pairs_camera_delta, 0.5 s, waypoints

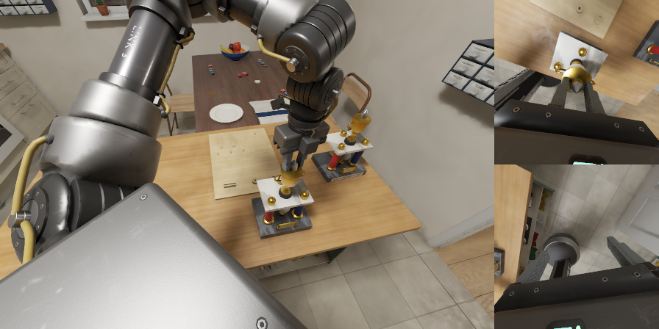R 578 211 312, 0 67 74, 76 48 -44, 110. L 118 -1 488, 0 67 74, 93 -27 24, 29. Base. Head 41 48. Camera 638, 0 -67 -74

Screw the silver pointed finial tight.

R: position x=+0 y=+0 z=+0 | L: position x=+0 y=+1 z=+0 rotation rx=+0.0 ry=-48.4 rz=-53.3 | base forward=+0 left=+0 turn_left=+0.0
